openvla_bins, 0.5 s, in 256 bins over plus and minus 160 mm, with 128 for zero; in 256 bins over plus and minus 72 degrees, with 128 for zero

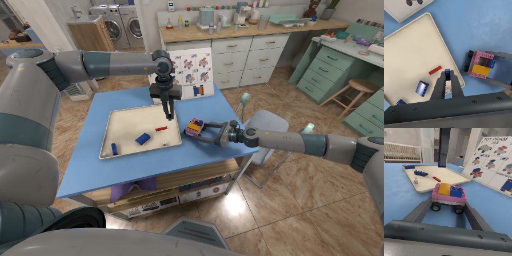R 42 16 724, -84 -9 54, 45 -67 59, 95. L -110 -61 677, -1 66 75, 99 8 -6, 15. Base. Head 12 49. Camera 1378, 0 -66 -75

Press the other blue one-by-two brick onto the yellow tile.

128 128 128 128 128 128 169 197 128 138 128 146 150 0 128 128 128 128 128
